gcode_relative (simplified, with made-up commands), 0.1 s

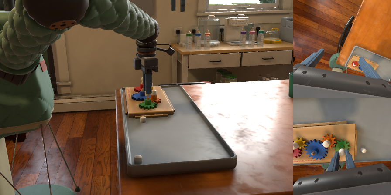R 518 -316 110, 0 0 -100, 1 -100 0, 19. L 786 88 367, 0 0 -100, 0 -100 0, 110. Camera 253 -1308 420, 24 92 -32, 96 -26 -3

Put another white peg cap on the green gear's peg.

T1 G91 G1 X0.2 Y0.2 Z-2.4 A0.0 B0.0 C0.0 S0.0
T2 G91 G1 X0.0 Y-0.1 Z0.0
